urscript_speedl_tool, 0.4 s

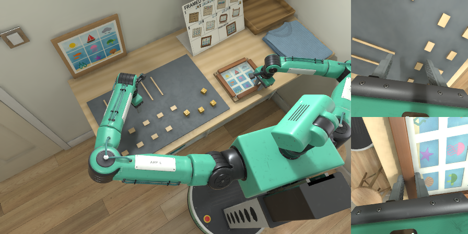R 505 1155 736, 0 100 0, -50 0 87, 23. L -171 1059 553, 1 100 0, 69 -1 -72, 70. Base. Camera 1188, 3 91 42, 100 -3 0

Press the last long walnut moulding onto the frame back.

speedl(in_tool([-0.001, 0.002, -0.013, 0.00, 0.00, 0.00]), a=5) # right
rq_move(166) # right
speedl(in_tool([0.001, -0.001, 0.001, 0.00, 0.00, 0.00]), a=5) # left
rq_move(94) # left
set_base([0.000, 0.000, 0.000])
